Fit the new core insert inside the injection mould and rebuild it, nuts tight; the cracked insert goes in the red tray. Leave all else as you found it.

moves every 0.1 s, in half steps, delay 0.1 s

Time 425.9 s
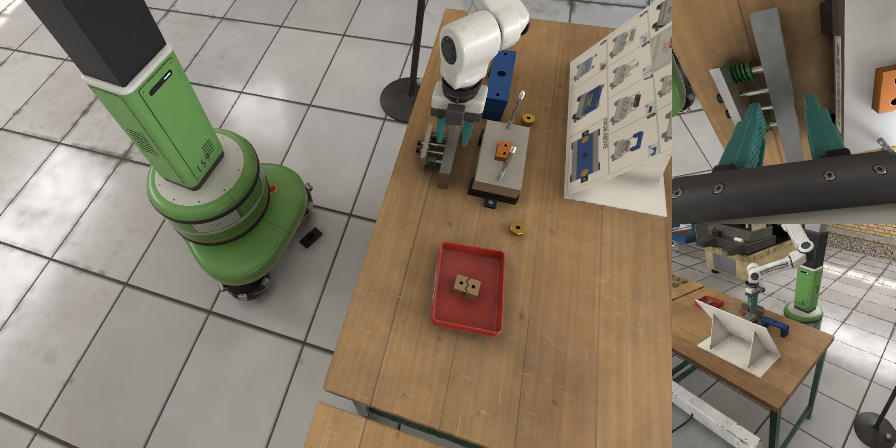C560 R555672396506600498595493468040e526581469

R501530498e501512491
R503518499
hold
R499500502
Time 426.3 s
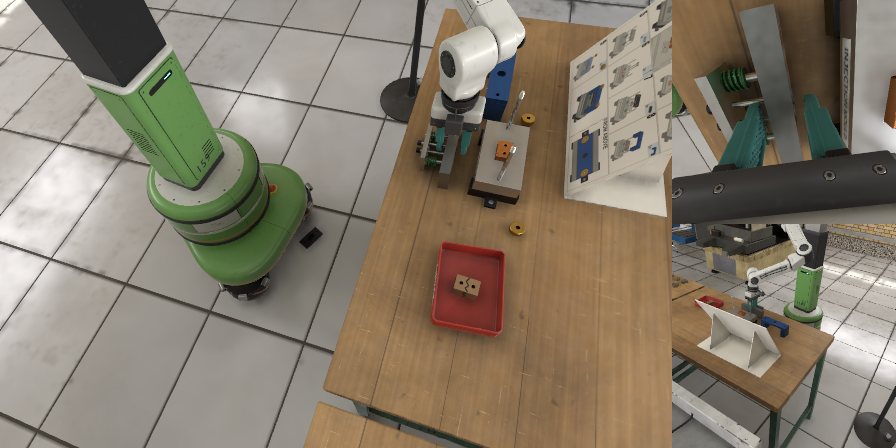C560 R555676396506600498595493468040e526583468

R499498502500500500460
hold
hold
hold
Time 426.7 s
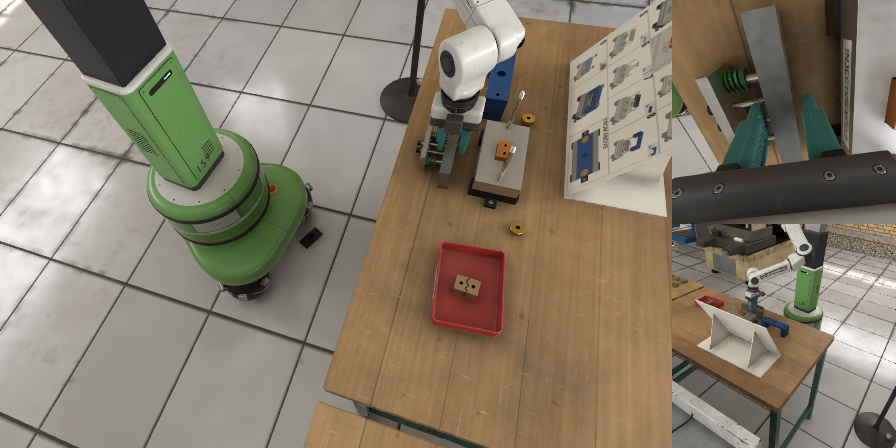C560 R555676396506600498595493468027e526583468

hold
hold
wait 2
R503498499506500516500
R503496499512500534500
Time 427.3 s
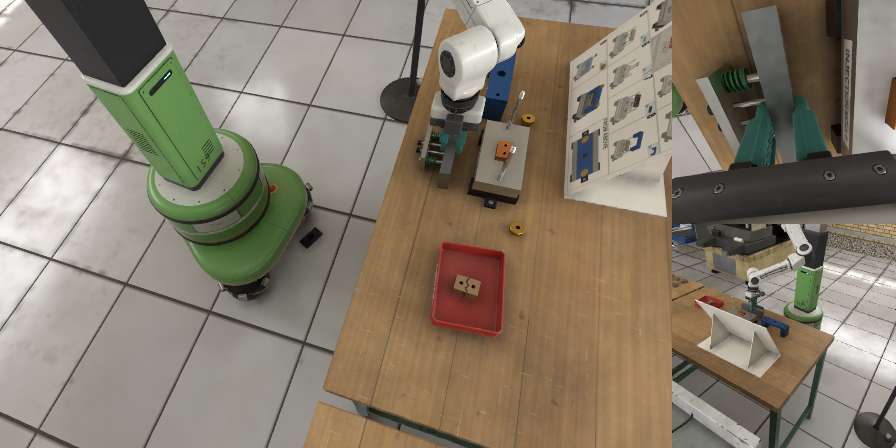C560 R555676396505600498595494468022e527583467

R495490497513498539500
R484480495512496536500
R471466486507492526500
R466454476503488514500
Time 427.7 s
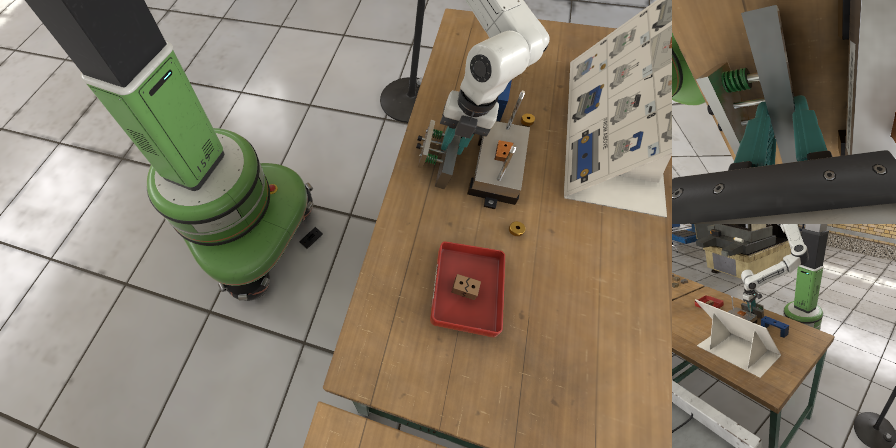C560 R553675395480598507593521471022e531584459

R463452465500480507500
R467450455501474506500e509492489
R469458447500472504500e511496483
R472466447500470504500e508504479
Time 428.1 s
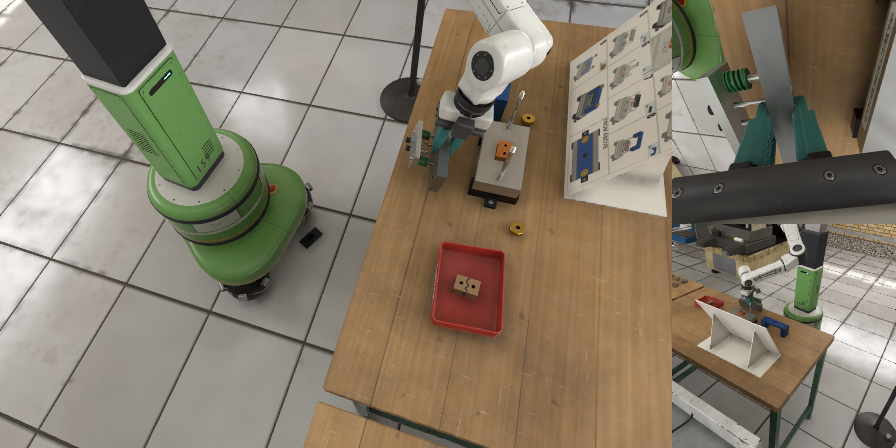C560 R546668387476597504596524486022e532583458

R471474448498468506500e505510482
R474474448498466506500e503514481
R478478456497462505500e499512490
R482482465497460505500e494514498
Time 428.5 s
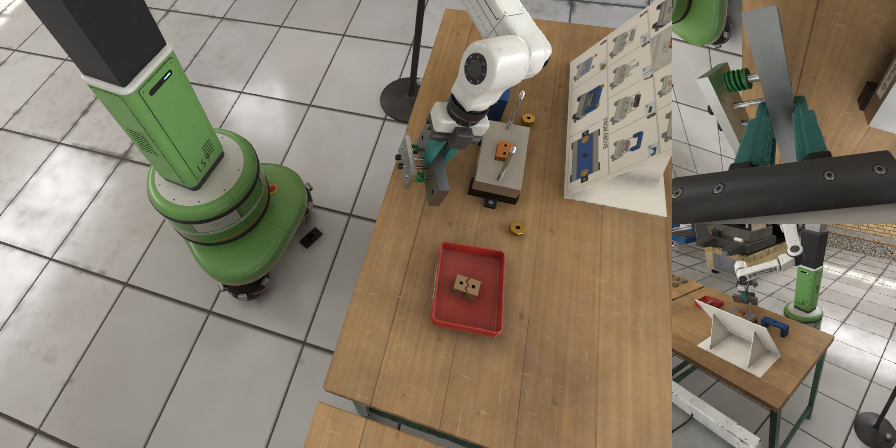C560 R541665377474597497596526510022e532586455

R487484473496458507500e490516505
R490484475495458508500e486518508
R491486477493458507500e484518511
R491486480493460507500e483518513
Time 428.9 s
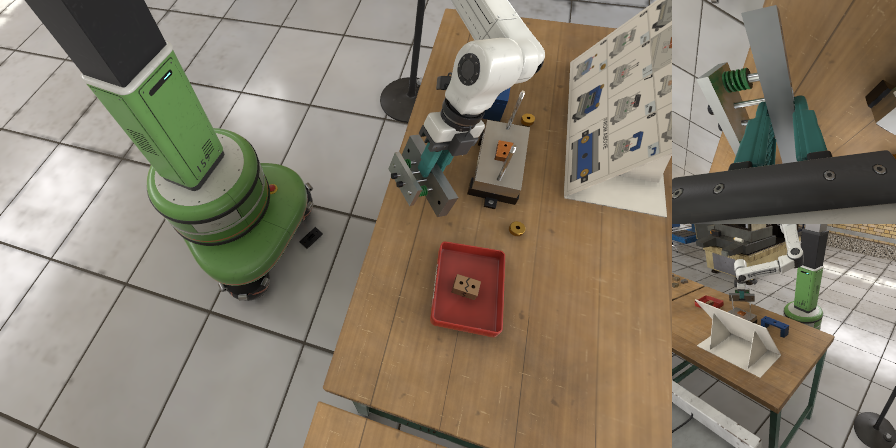C560 R538664371474596487588529538022e529590456

R493486481493458507500e481520514
R494486484492458509500e478522517
R494486484490458508500e474522519
R493488489490460508500e472522522
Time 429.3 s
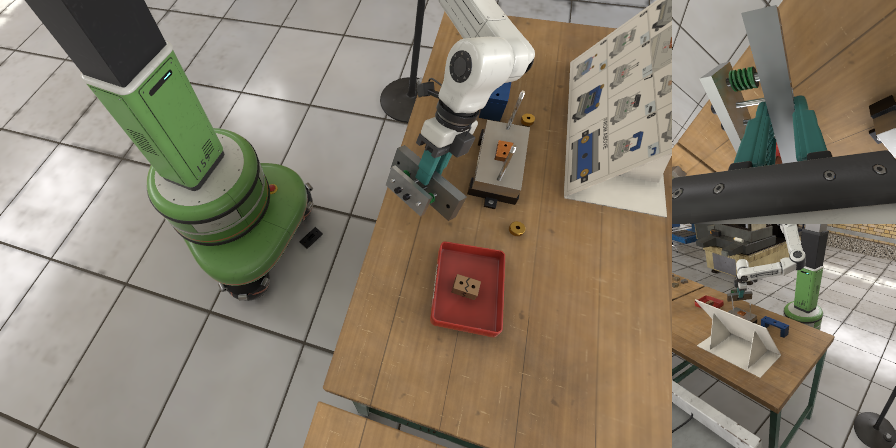C560 R537664367476594475571534561022e525595459

R493488489489460507500e469522523
R494490494489458507500e465524525
R494488494487458506500e458526528
R493490496485458505500e452530527
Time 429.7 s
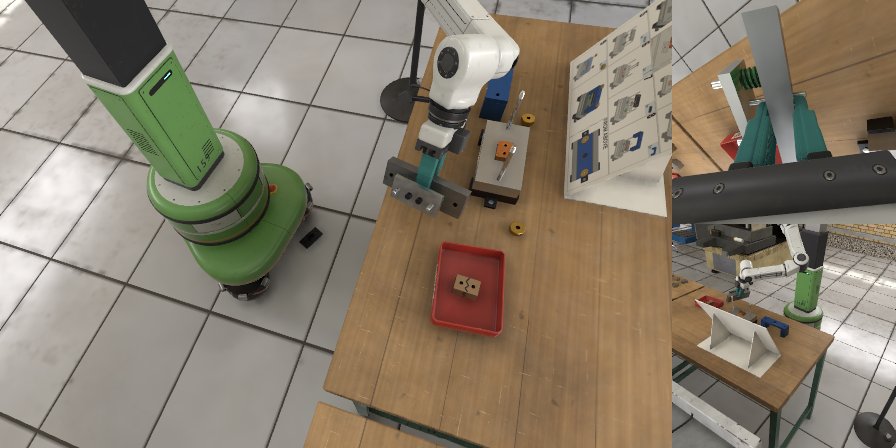C560 R535664365483591463548540578022e518601464

R495488497483458504500e448528529
R496490500483458504500e442532527
R494490501481460504500e436534526
R494490501481460504500e433534524
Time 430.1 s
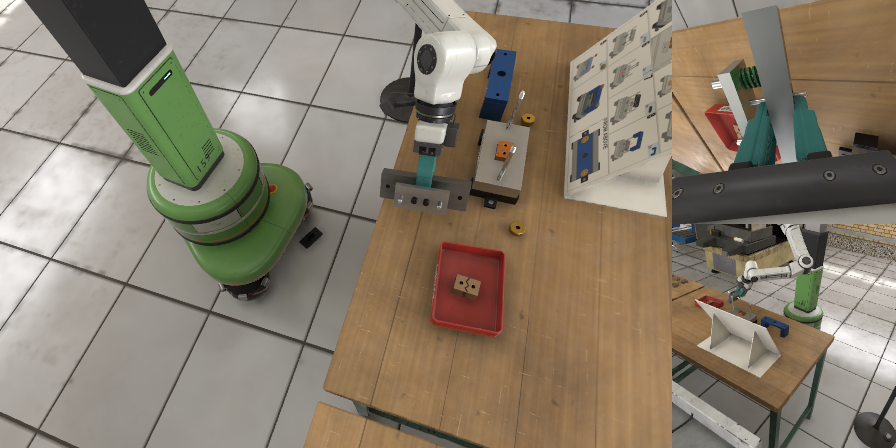C560 R535664364495587451521549585022e506608470

R494490501480460502500e431534520
R494492501480460502500e425536517
R494492501480460502500e421536512
R496494502478460500500e419532508
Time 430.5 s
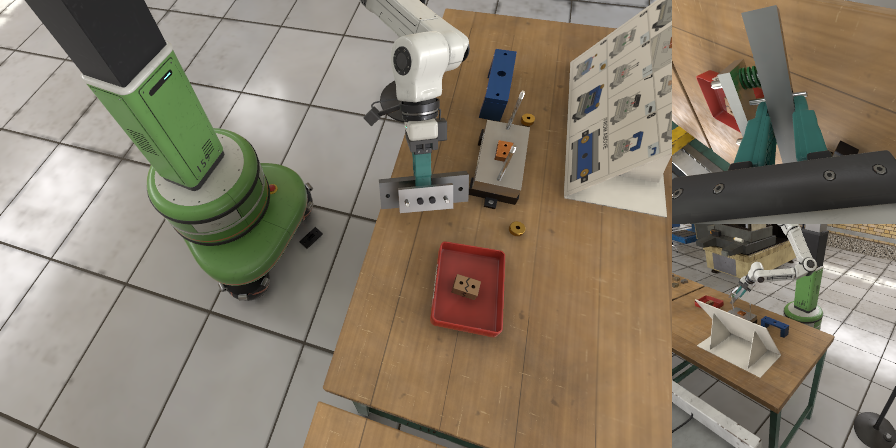C560 R534665364510581442495559581022e491615473

R494496501478460498500
R495496504479460496500
R496496502480460494500
R498498503479460492500
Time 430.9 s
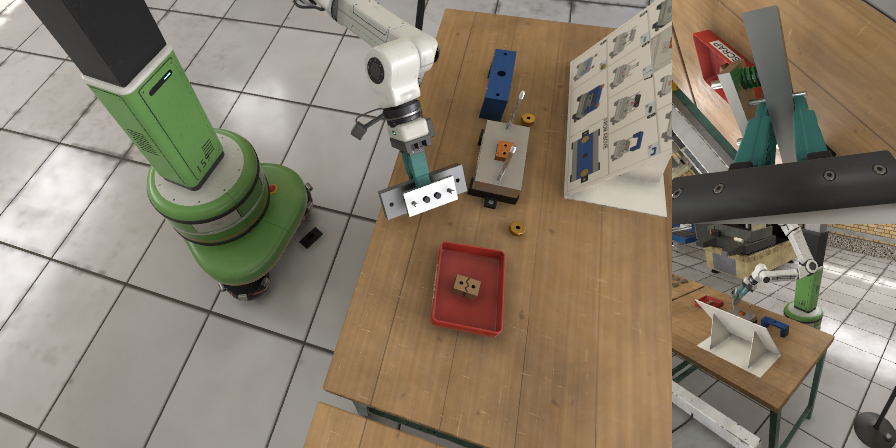C560 R534666364529573438473568568022e473623472

R498500503479460489500
R498502503477460488500
R499506502477462488500
R502510501478464486500e425516469
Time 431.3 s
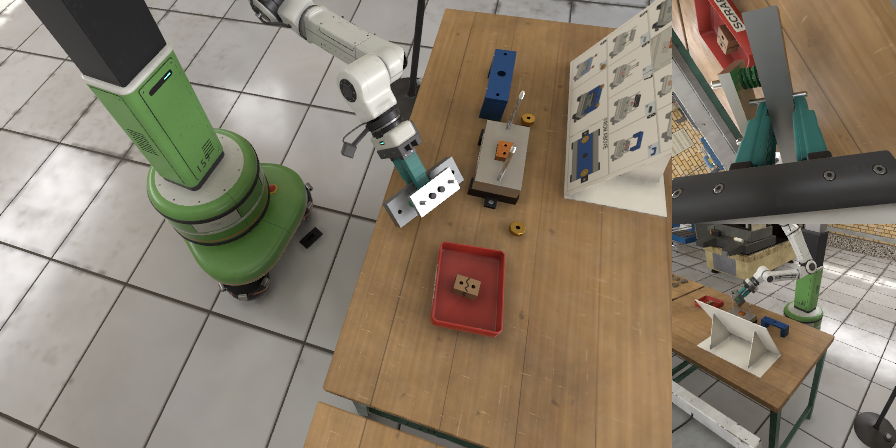C560 R534669365553562442460578548022e453628466

R503512502482468487500e458508480
R503516502486474489500e506496506
R502512501490480489500e538488522
R500500500494490491500e535490520
